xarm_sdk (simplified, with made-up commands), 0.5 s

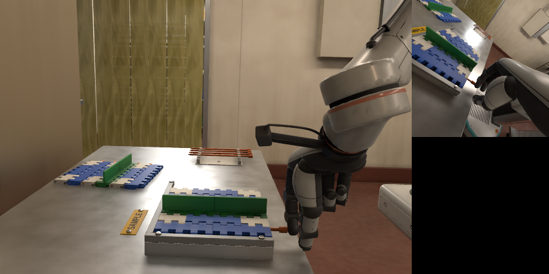R 467 281 38, -1 -10 -100, 1 -100 10, 21, tips 22 46 177, 34 87 178, 9 88 178, -14 57 94, -30 56 85. Base. Camera 612 892 315, 4 -98 -19, -100 -4 2
arm.set_servo_cartesian([467.4, 280.5, 38.0, 174.5, 0.4, 0.4])
arm.set_gripper_position(128)
arm.move_thumb(21.5, 45.6, 176.8)
arm.move_index(33.8, 87.0, 177.7)
arm.move_middle(8.6, 87.9, 177.8)
arm.move_ring(-14.3, 57.0, 94.2)
arm.move_little(-30.3, 55.8, 85.1)
base.move(0.0, 0.0, 0.0)

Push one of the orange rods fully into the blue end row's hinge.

arm.set_servo_cartesian([487.5, 280.1, 38.1, 174.6, -0.1, 0.4])
arm.move_thumb(21.2, 46.0, 176.8)
arm.move_index(33.2, 86.8, 177.7)
arm.move_middle(8.6, 88.0, 177.8)
arm.move_ring(-14.4, 57.0, 94.3)
arm.move_little(-29.9, 55.8, 85.1)
base.move(0.0, -0.1, 0.0)
